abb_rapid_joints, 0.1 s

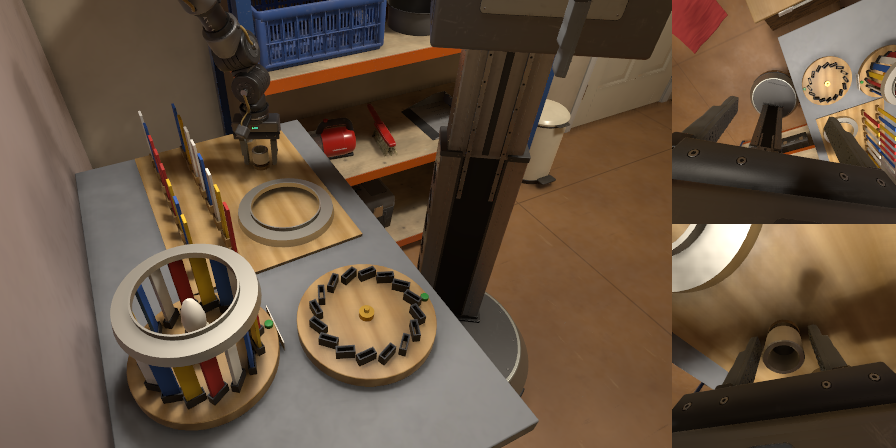R joints 7 82 -122 103 27 -19 -103, -37 -556 31, 0 0 -100, 15 -99 0, 60. L joints 148 -6 -131 99 -32 50 -159, 457 -1 546, 0 0 -100, 0 -100 0, 110. Torso joints 934. Base. Camera 954 -221 759, -72 -10 -68, -14 99 0
T_ROB_R: MoveAbsJ [6.8,81.8,-122.4,102.7,26.9,-19.4,-103.3], vmax, fine, tool0;
T_ROB_R: g_MoveTo 59.8;
T_ROB_L: MoveAbsJ [148.1,-6.2,-130.6,98.9,-32.4,50.3,-159.5], vmax, fine, tool0;
T_ROB_L: g_MoveTo 110.0;
Set_torso [933.7];
Set_base [0.0,0.0,0.0];

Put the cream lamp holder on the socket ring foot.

T_ROB_R: MoveAbsJ [6.8,81.9,-122.4,102.8,26.8,-19.3,-103.3], vmax, fine, tool0;
T_ROB_R: g_MoveTo 31.8;
Set_base [0.1,0.0,0.0];
